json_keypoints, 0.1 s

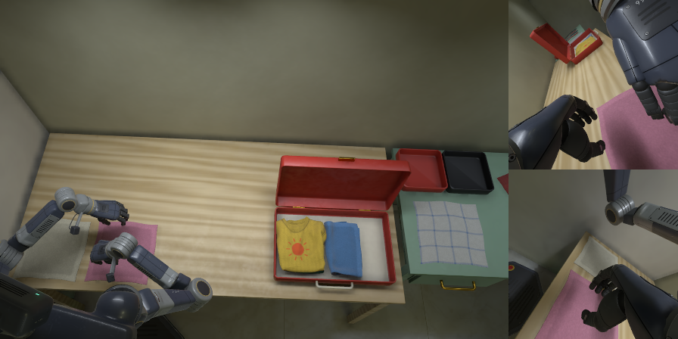R 304 -45 922, 0 0 -100, 15 99 0, 39, tips 15 20 124, 21 74 125, 4 74 125, -13 75 122, -27 77 109. L 459 -52 923, 0 1 -100, -6 100 1, 40, tips 15 -19 125, 21 -74 125, 4 -75 126, -13 -75 121, -27 -77 110. Base. Camera -105 -547 2450, 46 -3 -89, -1 -100 3
{"right": {"points": [304.2, -45.1, 1041.6, 299.9, -74.8, 921.7, 308.6, -16.0, 921.6], "thumb": [14.5, 19.7, 124.4], "index": [20.8, 74.2, 125.2], "middle": [4.0, 74.2, 125.3], "ring": [-12.7, 74.8, 122.0], "little": [-27.5, 77.0, 109.2]}, "left": {"points": [459.5, -52.7, 1042.6, 457.3, -21.8, 922.8, 461.1, -81.7, 922.4], "thumb": [14.8, -19.4, 124.7], "index": [21.2, -74.2, 125.3], "middle": [4.1, -74.7, 125.5], "ring": [-12.7, -74.6, 121.5], "little": [-27.4, -76.7, 109.6]}, "base": [0.0, 0.0, 0.000]}

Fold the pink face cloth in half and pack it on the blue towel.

{"right": {"points": [303.6, -47.1, 1012.3, 299.4, -76.6, 892.3, 308.1, -17.8, 892.3], "thumb": [14.7, 19.5, 124.4], "index": [20.8, 74.7, 125.2], "middle": [4.0, 74.3, 125.2], "ring": [-12.6, 74.9, 122.0], "little": [-27.4, 77.2, 109.2]}, "left": {"points": [460.1, -56.2, 1012.5, 458.2, -25.5, 892.7, 461.5, -85.2, 892.3], "thumb": [15.1, -18.8, 124.7], "index": [21.2, -74.3, 125.3], "middle": [4.2, -74.8, 125.5], "ring": [-12.7, -74.7, 121.4], "little": [-27.4, -76.9, 109.6]}, "base": [0.1, 0.1, 0.000]}
